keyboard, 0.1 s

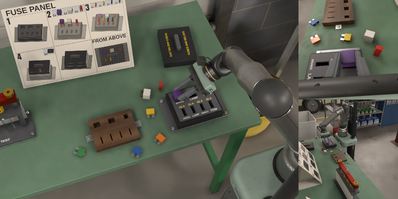R 128 1269 790, -76 59 -27, -33 0 94, 27. Camera 2161, 2 86 52, 100 -2 0

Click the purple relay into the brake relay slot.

> d1 f5 x10
